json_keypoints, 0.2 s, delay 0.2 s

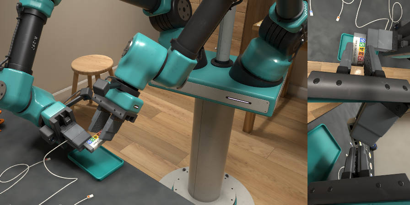R 690 -98 898, 19 97 -13, 22 9 97, 3. L 661 -64 919, 59 -23 -77, -20 -97 13, 24. Camera 1086 300 1330, -75 -41 -52, -48 88 0
{"right": {"points": [667.0, -214.6, 913.7, 687.5, -98.8, 887.0, 692.5, -96.9, 909.1]}, "left": {"points": [589.6, -36.9, 1012.2, 656.1, -85.4, 922.2, 665.0, -42.5, 916.5]}}

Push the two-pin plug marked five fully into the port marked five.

{"right": {"points": [666.6, -212.3, 913.8, 687.4, -96.5, 888.2, 691.8, -94.7, 907.6]}, "left": {"points": [589.0, -38.3, 1013.0, 657.4, -76.5, 921.6, 661.6, -57.1, 918.9]}}
